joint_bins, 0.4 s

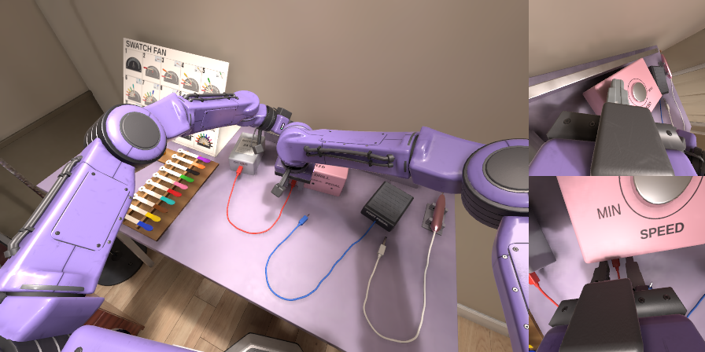R joints 105 4 59 77 -62 -73 99, 567 13 43, 25 -4 -97, -15 -99 0, 32. L joints 103 9 36 50 39 -51 -49, 697 4 110, 24 -80 -55, -73 -52 44, 0. Torso joints 693. Base. Camera 122 14 604, 63 12 -77, 19 -98 0

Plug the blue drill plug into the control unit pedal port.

135 130 128 136 131 126 133 86 128 128 128 129 128 128 128 0 128 128 128 128
